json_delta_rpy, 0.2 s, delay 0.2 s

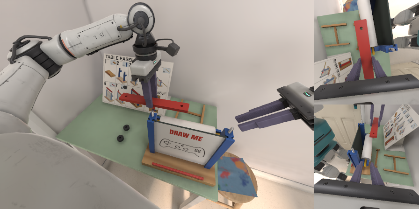R 474 -81 235, -26 66 -70, 96 24 -13, 28. L 426 226 231, -2 -9 -100, -98 -18 3, 39. Base. Camera 141 41 542, 62 35 -70, 49 -87 0

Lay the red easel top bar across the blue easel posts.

{"left": {"position": {"x": -11.1, "y": -39.0, "z": 23.5}, "rotation": {"roll": 0.8, "pitch": -0.4, "yaw": 0.4}, "grip": 0.23}}
